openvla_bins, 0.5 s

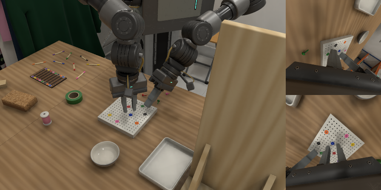R -45 42 830, 0 76 64, -96 19 -22, 20. L 19 29 855, -55 81 20, -47 -11 -87, 0. Camera 618, 0 -76 -65

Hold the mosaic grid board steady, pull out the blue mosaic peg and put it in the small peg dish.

129 135 132 128 128 128 47 129 132 130 128 128 128 0
